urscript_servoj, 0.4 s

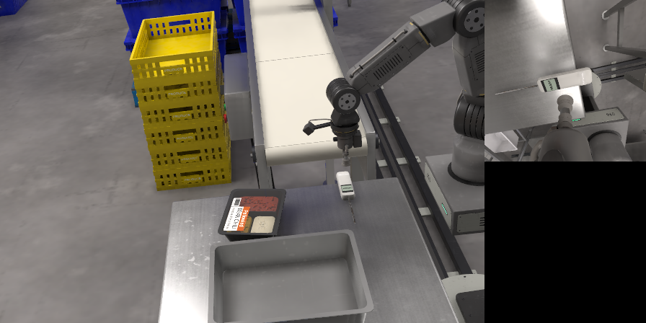R joints -49 11 -38 115 8 57 7, 443 98 956, 0 0 -100, 0 -100 0, 40. Torso joints 407. Base. Camera 642 1571 1869, 4 -86 -51, -99 2 -12
servoj([-0.8611, 0.1878, -0.6659, 2.0113, 0.1406, 0.9887, 0.1259])
rq_move(0)
set_torso([0.407])
set_base([0.000, 0.000, 0.0000])

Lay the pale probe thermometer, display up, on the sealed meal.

servoj([-0.8341, 0.2108, -0.6679, 2.0171, 0.1585, 0.9635, 0.0858])
